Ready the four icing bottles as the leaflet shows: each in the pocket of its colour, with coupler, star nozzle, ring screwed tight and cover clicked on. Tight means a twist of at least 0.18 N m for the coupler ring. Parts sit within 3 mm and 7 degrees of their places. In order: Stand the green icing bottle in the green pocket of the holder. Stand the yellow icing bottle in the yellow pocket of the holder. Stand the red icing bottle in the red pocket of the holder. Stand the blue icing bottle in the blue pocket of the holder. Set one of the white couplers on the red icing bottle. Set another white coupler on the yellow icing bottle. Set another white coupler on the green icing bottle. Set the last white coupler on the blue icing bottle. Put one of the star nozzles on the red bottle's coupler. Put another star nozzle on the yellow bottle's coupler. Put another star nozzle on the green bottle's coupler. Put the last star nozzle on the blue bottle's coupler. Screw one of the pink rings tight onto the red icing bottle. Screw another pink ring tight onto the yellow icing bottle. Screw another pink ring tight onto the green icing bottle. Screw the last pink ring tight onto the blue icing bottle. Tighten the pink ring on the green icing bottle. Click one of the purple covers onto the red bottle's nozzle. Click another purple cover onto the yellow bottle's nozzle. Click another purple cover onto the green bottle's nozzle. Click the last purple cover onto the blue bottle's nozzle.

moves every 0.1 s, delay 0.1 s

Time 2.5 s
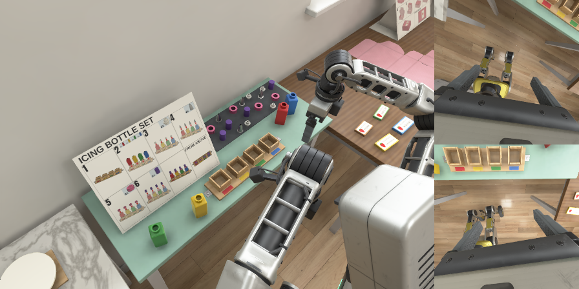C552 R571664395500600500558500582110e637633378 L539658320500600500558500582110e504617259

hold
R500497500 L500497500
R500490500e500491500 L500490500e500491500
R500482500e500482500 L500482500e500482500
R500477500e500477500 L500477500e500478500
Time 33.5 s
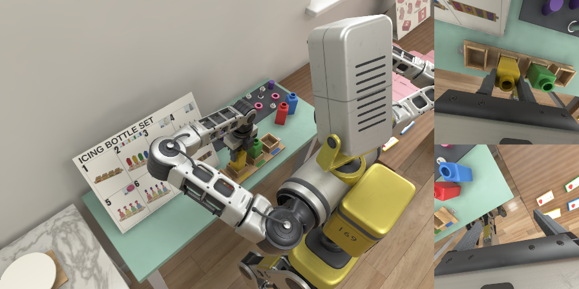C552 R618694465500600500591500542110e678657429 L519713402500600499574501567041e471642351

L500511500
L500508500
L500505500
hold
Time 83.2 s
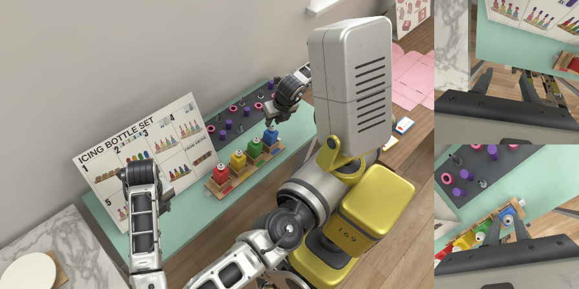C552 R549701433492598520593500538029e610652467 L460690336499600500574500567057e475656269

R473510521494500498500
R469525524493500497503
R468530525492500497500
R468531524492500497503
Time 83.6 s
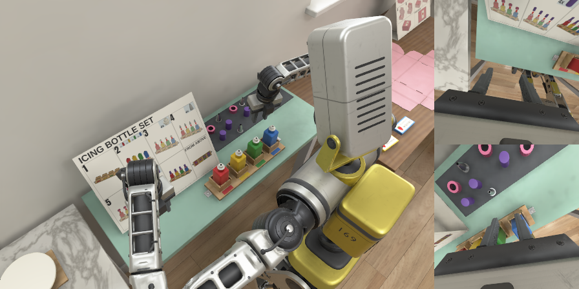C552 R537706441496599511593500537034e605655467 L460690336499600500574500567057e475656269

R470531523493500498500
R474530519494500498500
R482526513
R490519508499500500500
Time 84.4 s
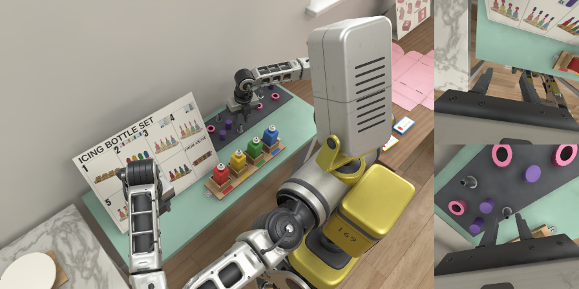C552 R524723452500600500593500537037e594664465 L460691336500600500574500567057e475656269

R500508500
R500515500
R500519500
R501519500
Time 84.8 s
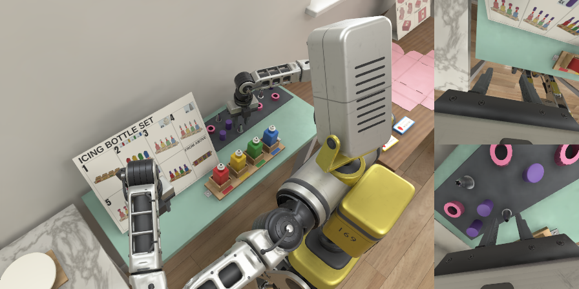C552 R524727452500600500593500537037e594666465 L460691336500600500574500567057e475656269

R501516499
R500512500
R500506500
hold
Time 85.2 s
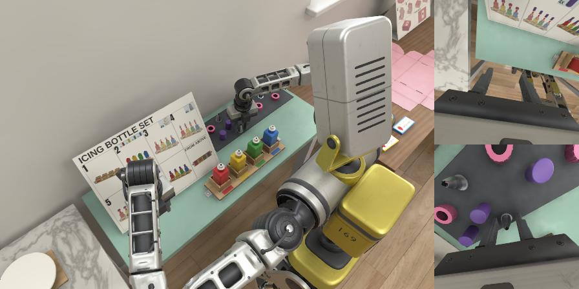C552 R524733452500600500593500537037e594669465 L460691336500600500574500567057e475656269

hold
R500500500500500500463
hold
hold
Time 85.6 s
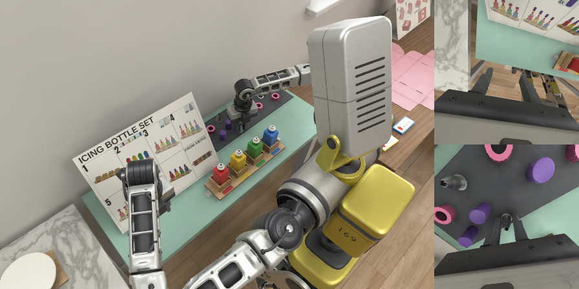C552 R524733452500600500593500537019e594669465 L460691336500600500574500567057e475656269

hold
R500498500
R499491498e500491501
R498482494e498487501
R493475482e492488499
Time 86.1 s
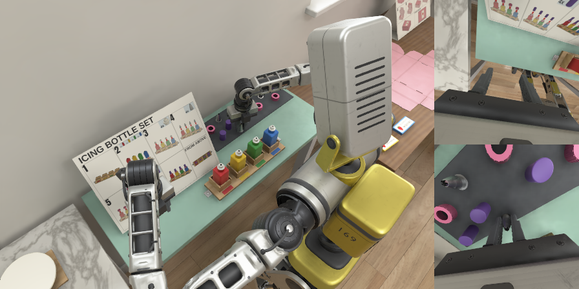C552 R524732451500600500593500537019e594668465 L460691336500600500574500567057e475656269

R489473468
R486473459
R485475455
R484475454
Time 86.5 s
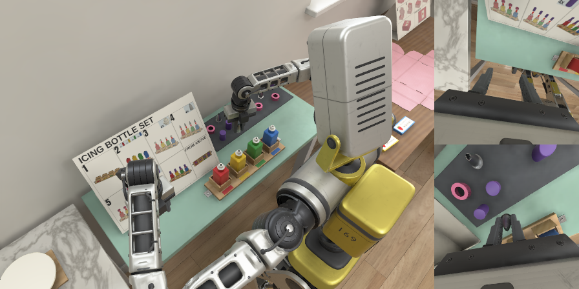C552 R520721439500600500593500537019e588663463 L460691336499600500574500567057e475656269

R484476454
R485476453
R485476453
R484476454
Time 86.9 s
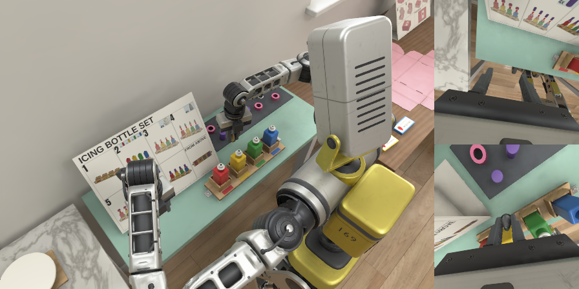C552 R513710419500600500593500537019e574658457 L460691336500600500574500567057e475656269

R484477454
R484479454
R485484456
R488496466
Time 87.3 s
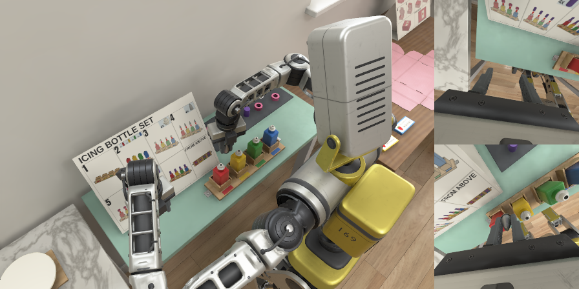C552 R507700399500600500593500537019e561652446 L460691336499600500574500567057e475656269

R492506478
R496507490
hold
hold
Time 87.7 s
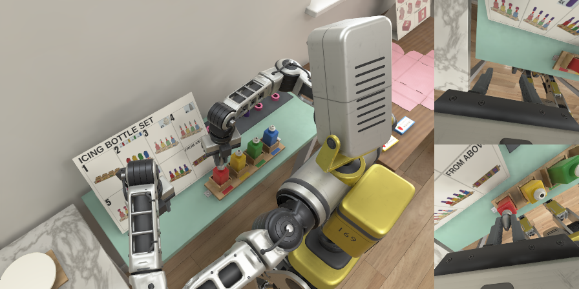C552 R503700388500600500593500537019e554652439 L460691336500600500574500567057e475656269

hold
R502507500
R502513500
R501513500
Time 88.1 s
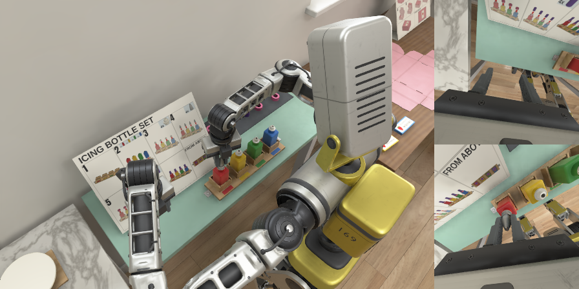C552 R504702388500600500593500537019e554652439 L460691336500600500574500567057e475656269

R500509500
R500505500
hold
hold
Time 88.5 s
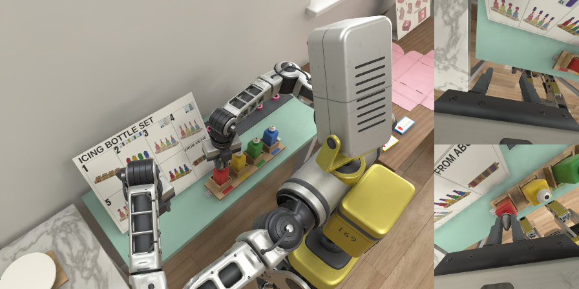C552 R504705388500600500593500537019e554655439 L460690336500600500574500567057e475656269

R500501500500500500516
hold
hold
hold
R500495500
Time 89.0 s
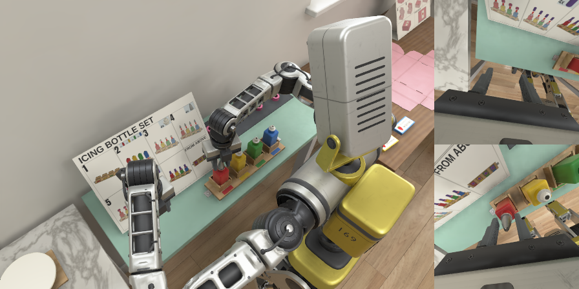C552 R504706388500600500593500537035e554655439 L460691336500600500574500567057e475656269

R500486500
R501476504
R503468511500499500500
R506471524500498500500
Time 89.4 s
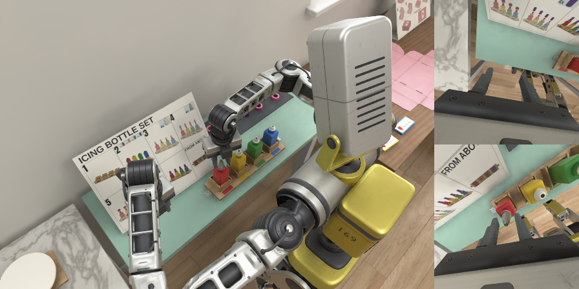C552 R504700388500600500593500537035e555652439 L460691336500600500574500567057e475656269

R509485538500496500500
R511500548500495500500
R512510550500495500500
R512514550500495500500
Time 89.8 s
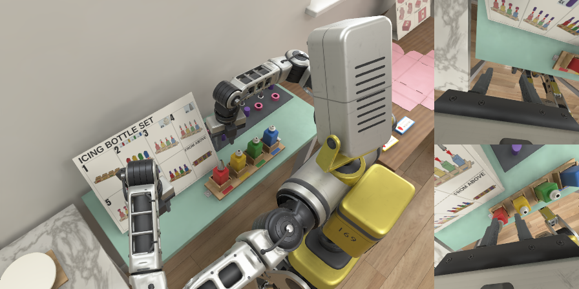C552 R507693403499600500591501542035e563649448 L460691336500600500574500567057e475656269

R512515549501495500500
R512515549501495499500
R512515549500495499500
R511515549500495500500
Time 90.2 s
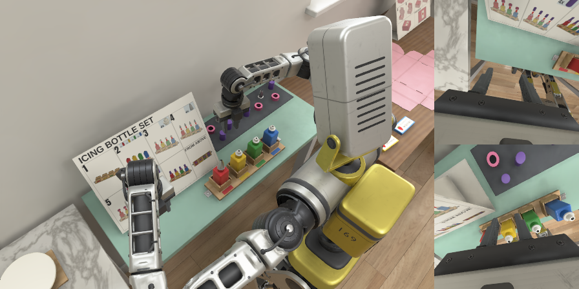C552 R512699425500600500587500549035e576654458 L460691336500600500574500567057e475656269

R512515549500495500500
R512514549500495500500
R511514549500495500500
R511515549501495500500
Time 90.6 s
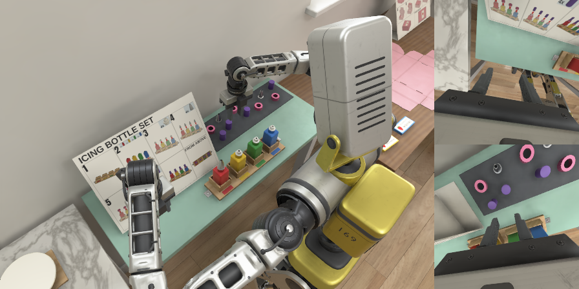C552 R517706446500600499583500556035e587658463 L460691336500600500574500567057e475656269

R512515549501495500500
R512515549501495500503
R512515549500495500500
R511516548500495500500
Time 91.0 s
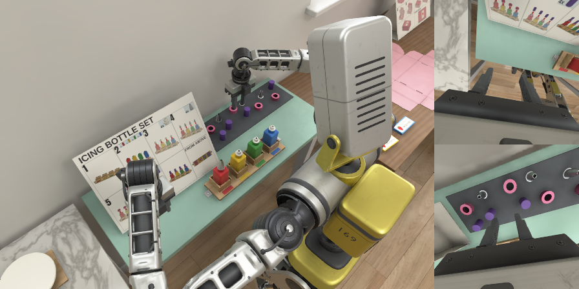C552 R522712468500600500579500562038e594661465 L460691336500600500574500567057e475656269

R511517546501495500500
R509517538
R506517526
R503512514
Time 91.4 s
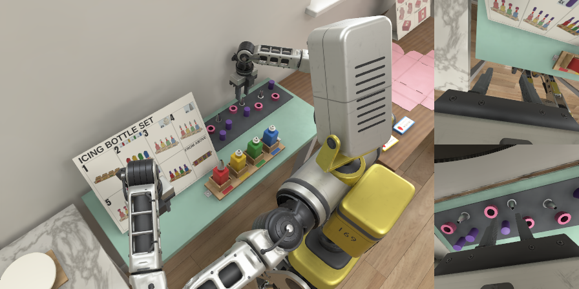C552 R526719487500600500575500567038e595664465 L460691336499600500574500567057e475656269

R501506505
R500501501
R500500500500499500500
hold
